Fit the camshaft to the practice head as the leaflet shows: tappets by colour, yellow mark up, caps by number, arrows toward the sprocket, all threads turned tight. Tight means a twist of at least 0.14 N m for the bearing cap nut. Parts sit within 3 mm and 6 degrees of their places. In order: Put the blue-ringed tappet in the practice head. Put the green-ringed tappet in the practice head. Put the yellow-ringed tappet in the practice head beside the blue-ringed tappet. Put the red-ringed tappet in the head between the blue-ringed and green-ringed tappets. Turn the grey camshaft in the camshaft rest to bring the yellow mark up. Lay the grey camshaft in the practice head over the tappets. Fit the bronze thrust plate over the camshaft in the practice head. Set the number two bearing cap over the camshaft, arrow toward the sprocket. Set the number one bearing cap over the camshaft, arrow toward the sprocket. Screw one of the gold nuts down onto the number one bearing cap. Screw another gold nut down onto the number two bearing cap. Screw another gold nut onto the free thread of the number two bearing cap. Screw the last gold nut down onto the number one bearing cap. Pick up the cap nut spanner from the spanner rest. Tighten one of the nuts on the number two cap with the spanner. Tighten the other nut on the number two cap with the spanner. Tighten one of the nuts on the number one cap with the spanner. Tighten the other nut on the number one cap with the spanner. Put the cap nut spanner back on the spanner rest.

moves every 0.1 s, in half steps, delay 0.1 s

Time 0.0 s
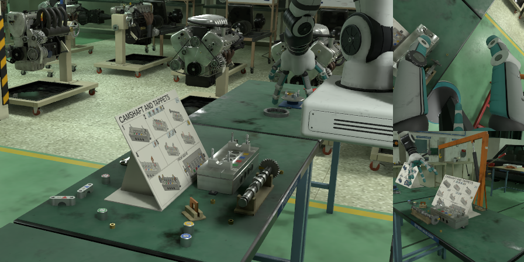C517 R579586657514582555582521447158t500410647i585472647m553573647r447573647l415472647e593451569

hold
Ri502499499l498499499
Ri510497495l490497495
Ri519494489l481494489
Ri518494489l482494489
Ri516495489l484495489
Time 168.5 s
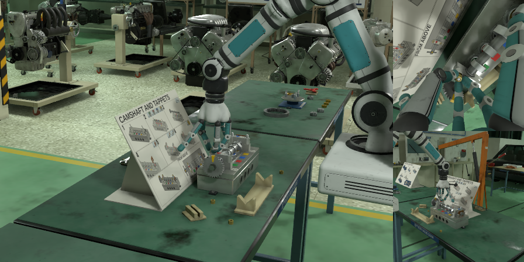C517 R516638656500600500576500434011t500487648i613463629m508511647r492511648l389464631e587511621

R502500501500560500500t500507495i495502504m496495496r505493495l501501501
R500498500500588500500t500508496i494502505l505502504
R502498501500602500500t500508496i494502505m495495496r505492495l507502505
R502498501500604500500t500509495i494502505m494494495r505491494l506502505
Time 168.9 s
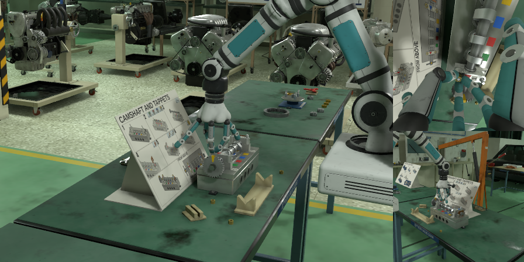C517 R516638656500600500535500406010t500488646i608465633m508510647r493511647l394466635e587511621

R502498501499604502500i494502505l503501502
R502498501499604502500i494502504
R502496501500606500500i494502504m494495496r505491495l501500500
R502496501500606500500i493502504l503501502
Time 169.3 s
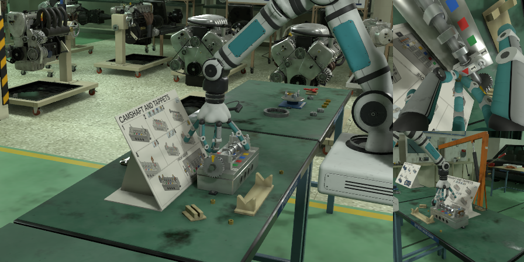C517 R516638656499600500459500409009t500488646i601467638m508510646r493511647l400467640e587511621

R502498501500604500500i493502504l505502503
R502496501500604500500i493502504l505502503
R502496501500604500500i494502503m493495496
R502498501499604502500i495502503l503501502
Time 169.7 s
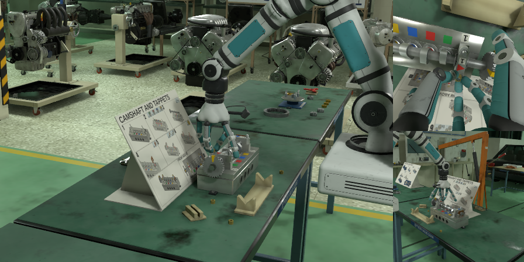C517 R516638656500600500407500463010t500488646i593470643m508510646r493511647l405469642e587511621

R502498501499604502500
R502496501500606500500
R502496501498606499500
R502498501499604502500
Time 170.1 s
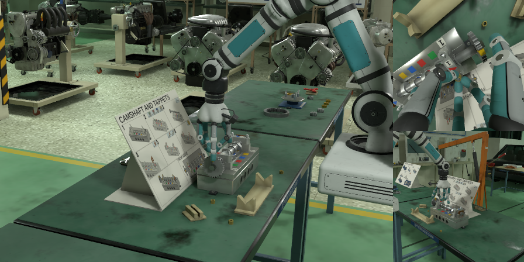C517 R516638656500600500408500539009t500488646i589471645m507510646r492511647l407470644e587511621

R502498501499604502500
R502496501500604500500
R502496501500604500500
R502496501500604500500
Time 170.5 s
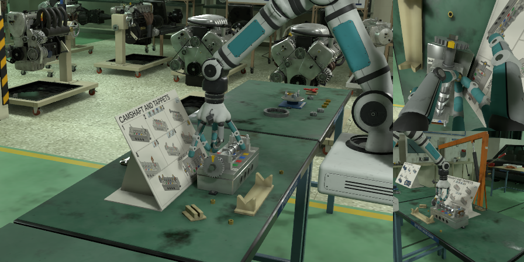C517 R516638656500600500462500592009t500488646i589471645m507510646r492511647l407470644e587511621

R504496501499606502500
R502498501499606502500
R502496501500604500500
R502496501500604500500
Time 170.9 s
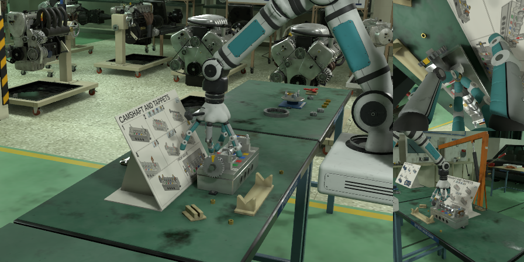C517 R516638656500600500538500593009t500488646i589471645m507510646r492511647l407470644e587511621

R502496501500604500500
R503496499499604502500
R503496499499604502500
R502496501500606500500
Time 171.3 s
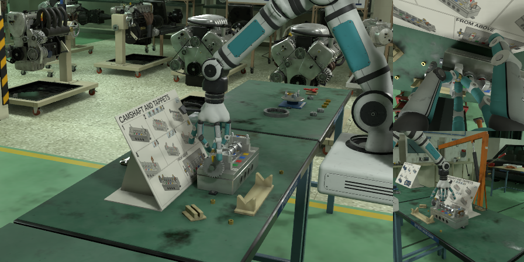C517 R516638656500600500592500540010t500488646i589471645m507510646r492511647l407470644e587511621

R502496501500606500500
R503496499500578500500
R502496501500536500500
hold
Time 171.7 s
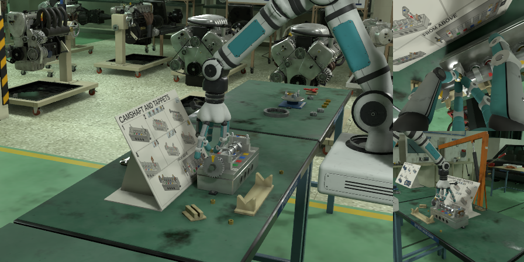C517 R516638656500600500597500477010t500488646i589471645m507510646r492511647l407470644e587511621

Rt500506497m494496496r505491494l499500499
hold
Rl500500499
Rt500505497m496497497r504494496l501500500
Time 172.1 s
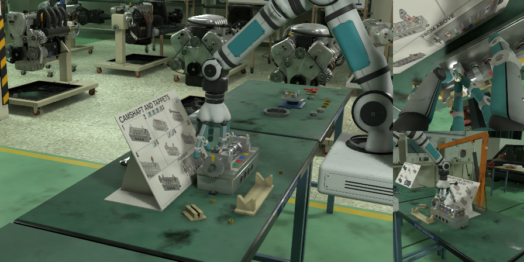C517 R516638656500600500597500476010t500487646i589471645m507510646r492511647l407470643e587511621

R500498500499498502500t500501499m499499499r501498499
R501498498499492502500t500499500m501500500r500501500l500500501
R503498499500480500500
R502498501500462500500t500499500m500501500r499500500
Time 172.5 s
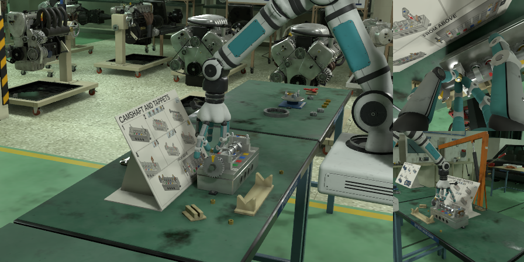C517 R516638656500600500598500481013t500486646i589471645m508511647r491512648l407470644e587511621

R502498501500434500500t500499500m500501500r499501500
R502498501500410500500t500497500m502502500r498502500
R503498499500398500500
R502498501500396500500
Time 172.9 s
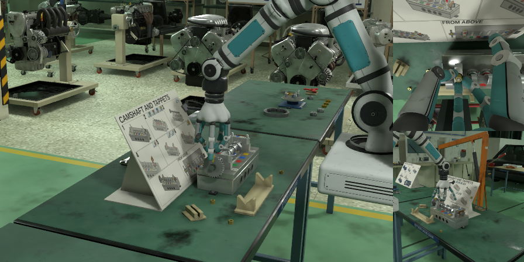C517 R516638656500600500594500533016t500484646i589471645m509513647r490513647l407470644e587511621

R504498501500396500500i508497496l493498496
R504500501500396500500i513496492r500501499l488496492
R502500501500396500500i514495491r500500499
R502498501500396500500i513496491l488496490
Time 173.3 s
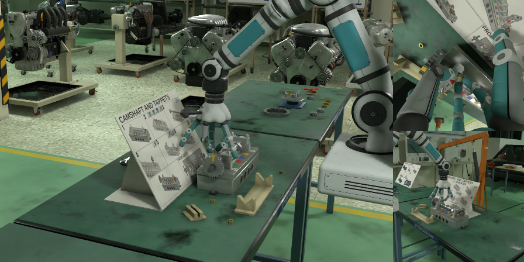C517 R516638656500600500544500590019t500483646i598468641m510514647r489514647l399468639e587511621

R502498501500396500500i511496492l490497492
R504498500500396500500i508497493l492497493
R503498499500396500500l494498494
R502498501500396500500i502499498
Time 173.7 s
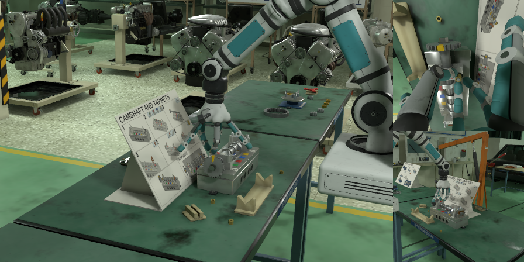C517 R516638656500600500469500595019t500483646i610464632m510514647r489514647l390464632e587511621

R501498503500396500500i504499496
R502498501500398500500i504499496
R502498501500398500500
R502498501500396500500i502499498
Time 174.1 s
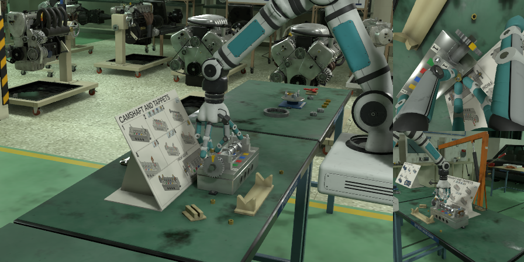C517 R516638656500600500412500547019t500483646i610464631m510514647r489514647l388464629e587511621

R502498501500396500500
R502498501500396500500i504499496
R502498501500396500500i503499497
R502498501500396500500
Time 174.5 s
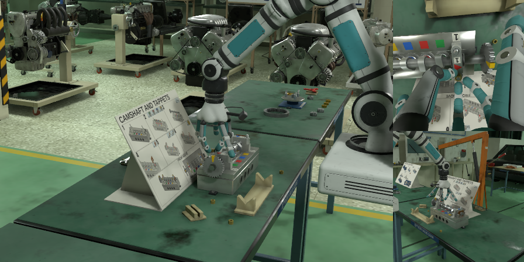C517 R516638656500600500404500472019t500483646i611464631m510514647r489514647l387464629e587511621

R504498500500396500500
R504498500500396500500
R502498501500396500500
R502500501500396500500
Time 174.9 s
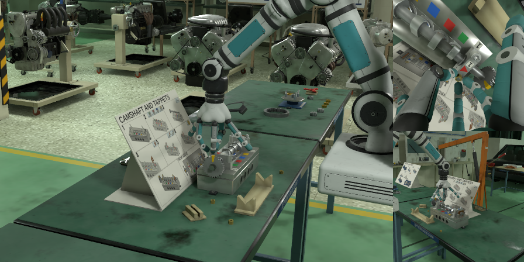C517 R516638656500600500451500413019t500483646i611463630m510514647r489514647l387464629e587511621

R502500501500398500500
R502498501502398501500
R502498501502396501500
R503498499500396500500
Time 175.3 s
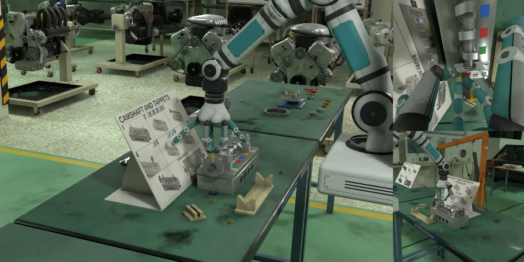C517 R516638656500600501526500403019t500483646i611463630m510514647r489514647l387464629e587511621

R502498501500398500500
R502498501500426500500
R504498501500468500500
hold
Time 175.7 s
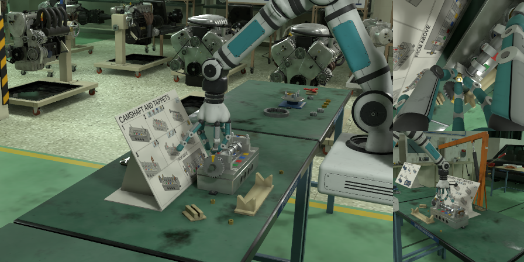C517 R516638656500600500577500436019t500483646i611463630m510514647r489514647l387464629e587511621

hold
Ri501500499m499499500r501500500
R502498501499502502500t500504500m497496500r503497500
Rt500505500r503496500
R503498499500504500500t500505500m496495500r503496500
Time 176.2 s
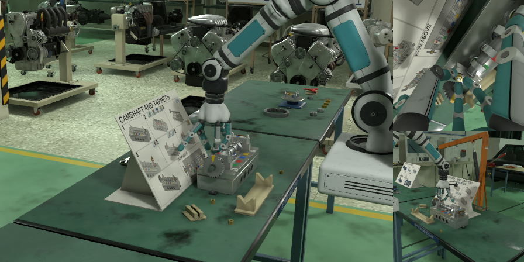C517 R516638656500600500577500436017t500484646i611464631m509513647r490514647l387464629e587511621

R503498499500514500500t500505500m499499499r503495500
R502498501500528500500t500502499m498497498r501498499
R502500501500560500500t500506496i501500499m496494496r502496497l502500502
R502500501500588500500t500509494i497501502m494492495r504494495l505501504
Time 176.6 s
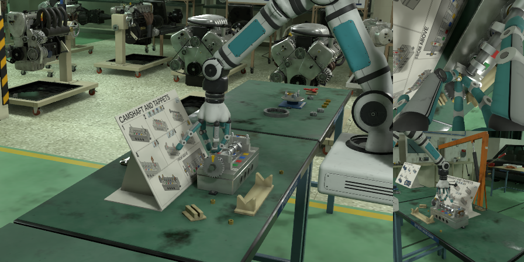C517 R516638656500600500569501428011t500487648i610464632m508511648r492511648l387464629e587511621

R502498501500602500500t500510494i494502505m493492495r505493495l506502505
R502498501499604502500i494502505l506502505
R502498501499604502500i496501503m494492495r504493496l506502505
R502498501500604500500l506502505
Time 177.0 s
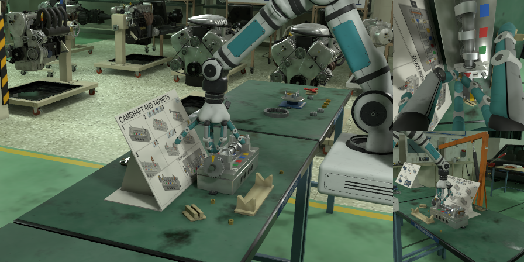C517 R516638656500600500506500400009t500488646i603467638m508511647r493510646l393465634e587511621

R502498501498604499500i498501501l506502504
R503498499500604500500i498501501r504494496l506502504
R503498499500606500500i497501502l506502504
R503498499499606502500i495501503l507502504
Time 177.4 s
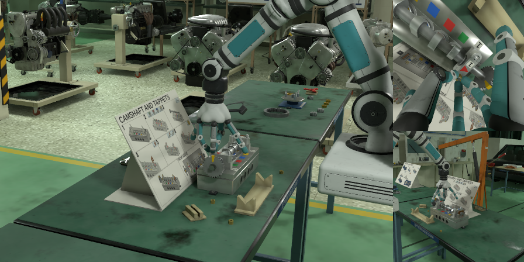C517 R516638656500600500435500424009t500487646i600468640m508510647r493510646l400467639e587511621

R502498501499604502500m495492495l507502504
R502496501500604500500l506502503
R502498501500604500500t500510494i498501501l505502503
R502498501499604502500
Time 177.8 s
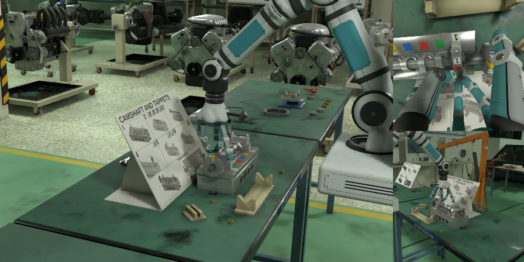C517 R516638656500600500400500492009t500487647i595469643m508510647r493510646l408470644e587511621

R502496501499604502500
R500496500500604500500i498501501
R500498500500604500500
R500498500499606502500
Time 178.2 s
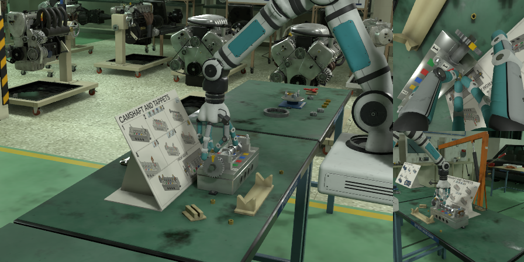C517 R516638656500600500423500564009t500487646i594470643m508510647r493510646l411471645e587511621

R502496501499606502500i498501501r504494496
R502496501499604502500
R502498501500604500500
R502498501500604500500
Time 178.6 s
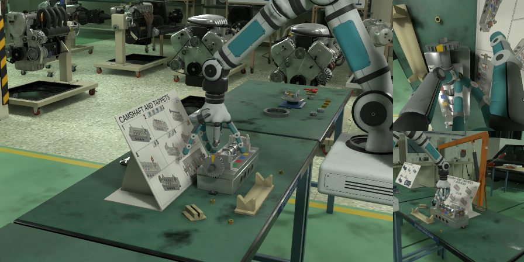C517 R516638656500600500490500600009t500487646i592471644m508510647r493510646l411471646e587511621

R502496501500604500500
R502496501499604502500i498500500
R502498501499604502500
R502496501500606500500
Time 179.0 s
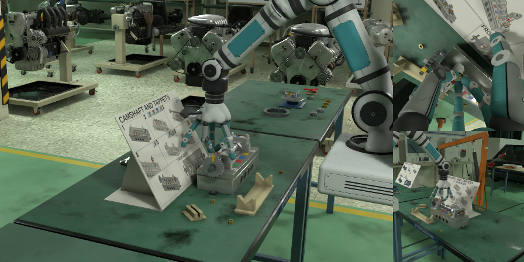C517 R516638656500600500562500578009t500487646i590471645m508510647r493510646l411471646e587511621

R502496501500606500500
R502498501500604500500
R502496501500604500500
R502496501500578500500
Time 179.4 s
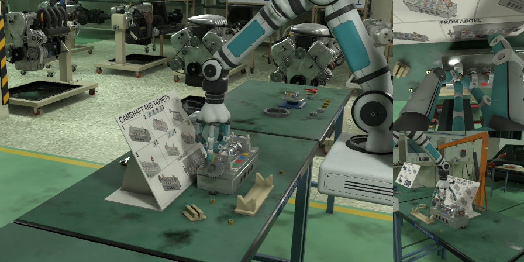C517 R516638656500600500599500512009t500487646i589471645m508510647r493510646l411471646e587511621

R502496501500536500500
hold
hold
R502498501
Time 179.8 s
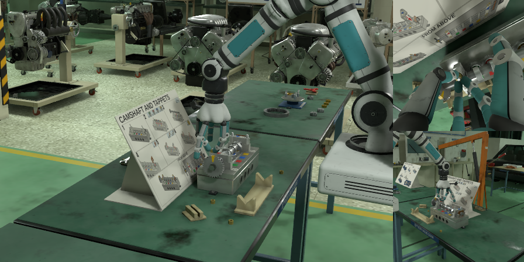C517 R516638656500600500597500477009t500488646i589471645m508510647r493510646l411471646e587511621

Rt500509495
Rt500504498m498496498r502497498
R502498501500496500500t500499500m500499500r499500500
R502498501500486500500m500501500
R502498501500474500500t500499500m500501500r500501500
R502498501499448502500m501501499r500501499
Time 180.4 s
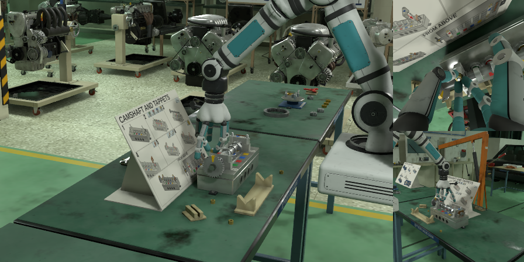C517 R516638656500600500598500481012t500486646i589471645m508512648r492511647l411471646e587511621

R502498501499420502500t500498499i502500499m502501499r499501499l498499499
R504498501500402500500t500498500m503502499r498503500
R502498501502396501500t500498500r498503500
R502500501500396500500i503499499r499502500l497499498
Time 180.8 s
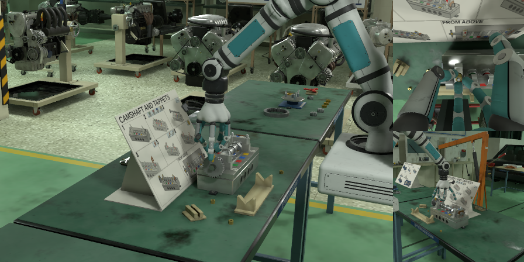C517 R516638656500600500594500534016t500485646i590471644m510513647r490513646l410471645e587511621

R503500499500398500500t500499500i510496494m500501500l488496493
R504498501500398500500i512496492l487496492
R504498501500396500500i513496492m499500500l486496491
R502498501500396500500t500499501i509497494l489497492
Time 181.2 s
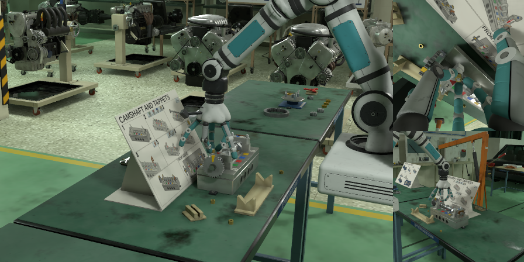C517 R516638656500600500544500590019t500484646i598468639m511515647r489515646l400467640e587511621

R502498501500396500500i509497493l492497493
R502498501500396500500i506498495l495498495
R502498501500396500500i505498496m500499500
R502498501500396500500
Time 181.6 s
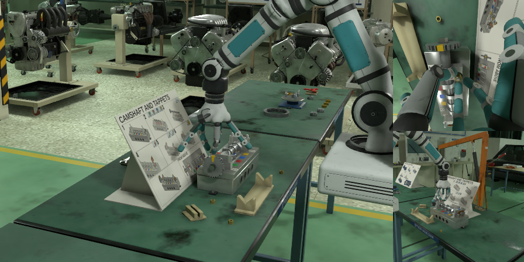C517 R516638656500600500469500595020t500482647i610464631m510515647r489515646l391464632e587511621

R502498501500396500500l497499498
R502498501500398500500
R503498499500398500500l497499497
R503500499500396500500
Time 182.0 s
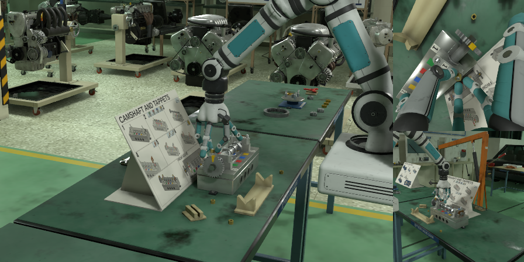C517 R516638656500600500412500547019t500482647i613463629m510514647r489515646l389464631e587511621

R502500501500396500500
R502498501500396500500
R504498501502396501500
R504498501502396501500
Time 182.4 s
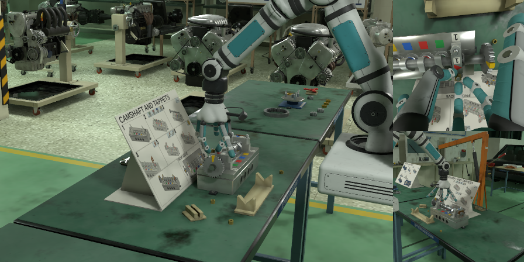C517 R516638656500600500404500472019t500482647i613463629m510514647r489515646l388463629e587511621

R502498501500396500500
R502498501500398500500
R502498501500420500500
R503498499500460500500
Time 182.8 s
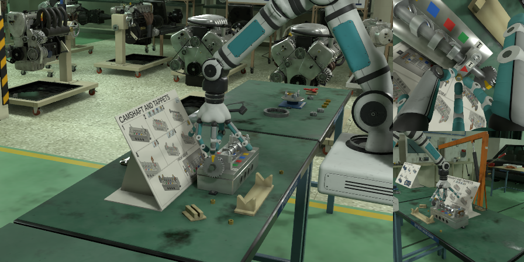C517 R516638656500600500450500413019t500482647i613463629m510514647r489515646l388463629e587511621

hold
R502498501
hold
Rt500504500m497497500r502498501
R502498501500502500500t500506500m497496500r503497501
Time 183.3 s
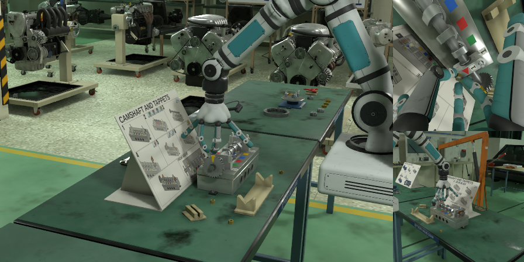C517 R516638656500600500467500406019t500483647i613463629m510514647r489515646l388463629e587511621

Rt500506500m496495500r503496500
R502498501500502500500t500506499r504495499
R502498501500508500500t500501499m499499499r503495499
R502500501500518500500t500504498m497496498r501498499
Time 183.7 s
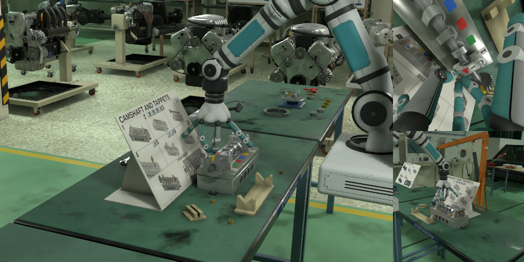C517 R516638656500600500465500406011t500487648i613463629m508512648r492511647l388463629e587511621

R502500501500542500500t500508496i499501501m495493496r503496497l502501502
R504500501500576500500t500510495i495502505m494492495r504495496l506502505
R504498501499598502500i493502506
R503498499499604502500t500510494i494502505m493491494r504494496l506502505
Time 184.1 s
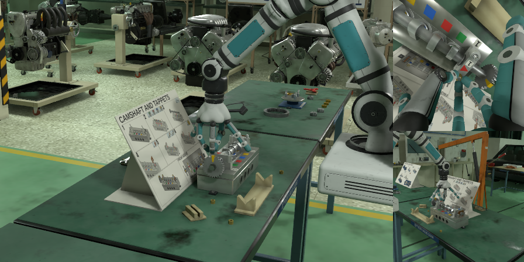C517 R516638656500600500430500428010t500488647i610464632m508511648r493510647l391465632e587511621

R503498499500604500500t500512493i494502505m492490493r504493495l506502505
R503498499500604500500i494502505l506502505
R503498499500604500500t500511494i494502505r505494496l506502504
R502498501500604500500i496501503m493490494l506502504
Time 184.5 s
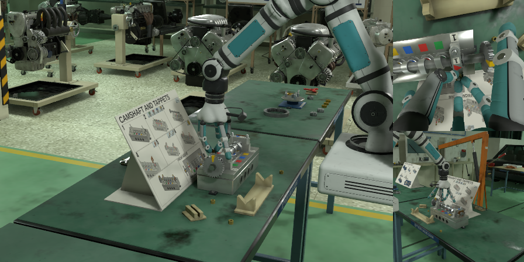C517 R516638656500600500400500498009t500488647i603467638m507511648r493510646l398467638e587511621

R502498501500604500500l506502504
R500498500499606502500l507502504
R500498500499606502500
R500498500499604502500
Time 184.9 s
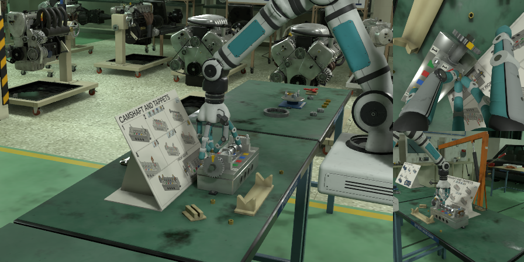C517 R516638656500600500427500569009t500488647i600467640m507511648r493510646l405469643e587511621

R500498500500604500500l503501501
R500498500500604500500
R500498500499604502500r506494496l503501501
R500498500499604502500
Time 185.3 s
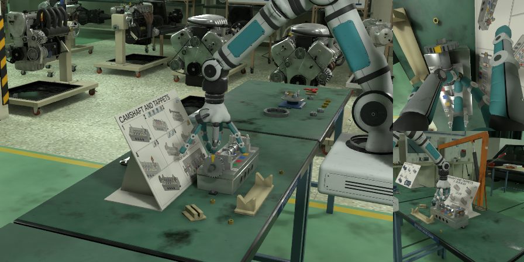C517 R516638656500600500496500600009t500488647i600467640m507511648r493510647l409470644e587511621

R500498500499606502500
R499498502500606500500
R501498503500604500500
R504498501500604500500r502490495
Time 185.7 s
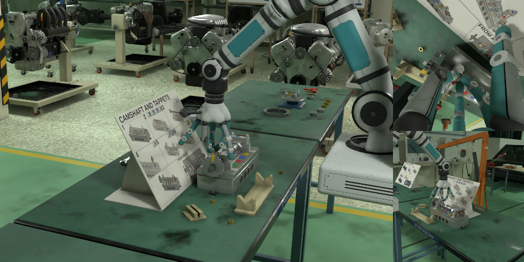C517 R516638656500600500567500574008t500489647i600467640m508508647r495512647l411471645e587511621

R504498500500604500500
R504498500500604500500m491496494r500488494
R503498499500606500500m489497495r499487495
R503498499500586500500t501511494r497487495
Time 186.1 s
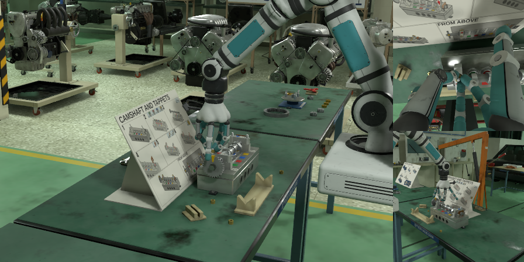C517 R516638656500600500600500506009t500489647i600467640m510506646r497514647l411471645e587511621

R503500497500546500500t501510494m489499496r497486494
R502500494t501509495m490500497r497485494
Rt501508496m493502499r497486495
Rt500503499i502500499m499499500r501497499l497499499
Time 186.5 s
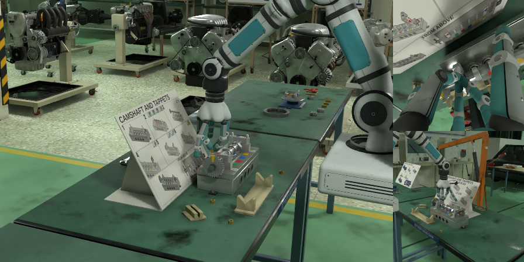C517 R516637657500600500597500476000t500493645i600467640m504506645r493508645l411471645e587511621

R502500501500500500500t500503499i503499498m499498499r503498499l495498498
Rt500504498m498497498r504497498
Rt500504497
Rt500505497i500501500m496496497r504496497l501501500
R502498501500500500500t500506496i499501501r505495496l502501501
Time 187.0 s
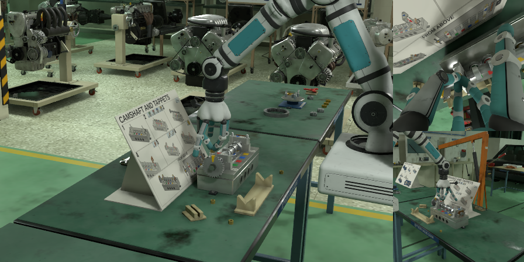C517 R516637656500600500597500475000t500493645i602467639m505506645r493508645l407470643e588511621

Ri498501501l503501501
Ri498500502l503501501
Rl503501501
Ri497501502
R503502499500498500500t500501498i501500499m499499498r501498498l494498497
R503506499499496502500t500492501i509497493m504506500r497504500l488496493
R501508498t500486502m508511501r494508501l483495489
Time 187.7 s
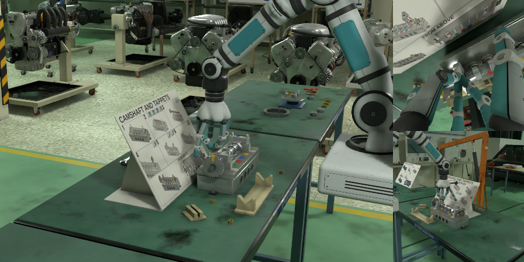C517 R516637656500600501597500476001t500493644i599468640m506506645r493508645l407470643e588511621

R501502498t500485503i511496491m508512502r493510502l486496491
R501478498t500489502i507498493r494509502l491497493
R500452496501498503500t500497500m502503501r498504501l494498495
R484442475503490514500r500501501l495498496
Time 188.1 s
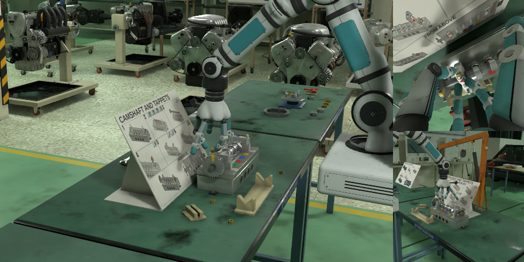C517 R515635656499600500597501477028t500478647i611464631m513517646r487518646l392465633e588510621

R466452449505478527500i501499499m499500500r501499500
R455478421506472534500t500501500i500500501
R455506402506472534500m499500500
R470524391499478525500i500500501
